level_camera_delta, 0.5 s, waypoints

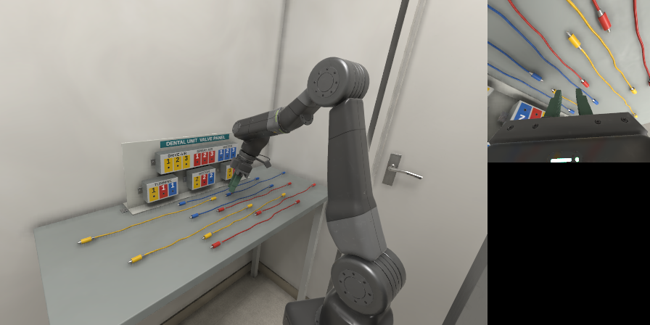R -18 368 796, -36 93 -6, 14 0 -99, 27. Base. Camera 1298, 2 31 95, 100 -8 0

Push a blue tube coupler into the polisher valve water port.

R510534583499473506500 B500500500
